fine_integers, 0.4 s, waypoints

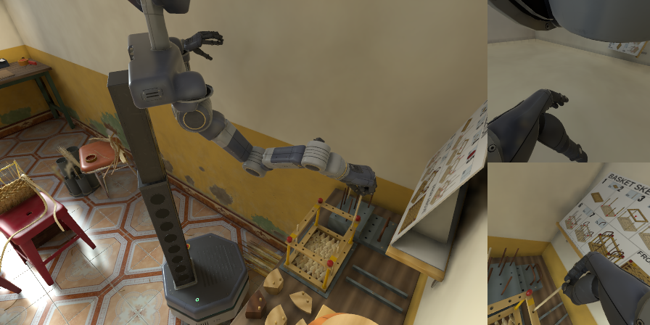R 518 -499 353, 27 -4 -96, 92 -27 27, 0, tips 16 43 122, 16 60 127, 5 51 122, -10 40 66, -21 39 60. L 280 317 601, 89 -2 -45, -35 58 -73, 96, tips 15 12 123, 21 -106 124, 4 -106 125, -13 -107 122, -28 -104 102. Base. Camera -6 -992 980, 23 76 -62, 95 -32 -5
51809,-49933,35291,23437,17604,2960,0,1614,4255,12244,1606,6049,12654,462,5081,12209,-966,4022,6622,-2130,3913,5967,27985,31717,60062,-9399,18662,-6089,9600,1503,1198,12309,2111,-10567,12423,399,-10621,12530,-1254,-10690,12154,-2814,-10438,10222,0,0,0

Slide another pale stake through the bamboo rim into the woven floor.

51603,-50094,35087,23444,17599,2963,0,1617,4462,12178,1576,5941,12614,393,4935,12153,-969,4011,6646,-2107,3903,5995,27987,31719,60062,-9401,18655,-6101,9600,1500,1194,12310,2112,-10563,12425,399,-10616,12531,-1257,-10691,12154,-2815,-10435,10223,5,-5,2
